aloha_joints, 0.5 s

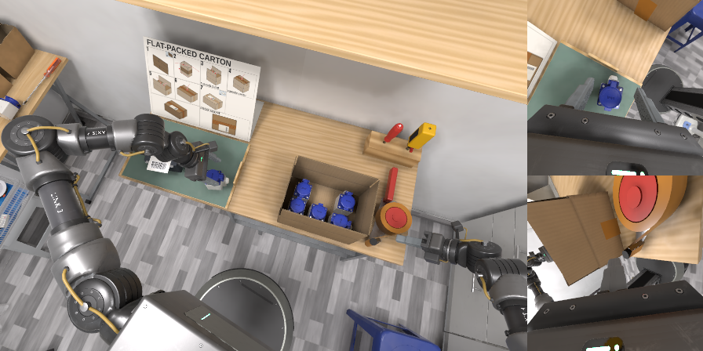R joints 96 46 -127 75 -26 55 -45, 575 -294 129, -9 76 -64, 7 -64 -77, 0. L joints 102 67 -114 122 -50 1 -98, 465 320 137, 22 -40 -89, -87 -48 0, 72. Torso joints 757. Base. Camera 256 17 1046, 29 17 -94, 51 -86 1
[1.784, 1.163, -1.987, 2.123, -0.875, 0.019, -1.704, 0.66, 1.683, 0.809, -2.219, 1.311, -0.457, 0.963, -0.792, 0.00, 0.757, 0.000, 0.000, 0.000]

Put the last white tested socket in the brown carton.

[1.674, 1.138, -2.004, 2.067, -0.791, -0.030, -1.778, 0.66, 1.681, 0.805, -2.219, 1.306, -0.457, 0.965, -0.791, 0.00, 0.757, 0.000, 0.000, 0.000]
